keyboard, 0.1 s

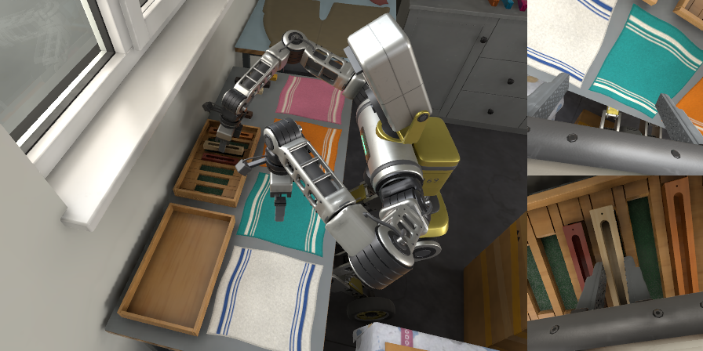R -140 884 834, -25 97 6, 23 0 97, 24. L 37 705 494, 0 100 0, 0 0 100, 110. Base. Camera 931, 0 78 62, 100 0 0

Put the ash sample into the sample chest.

R> f2 x24
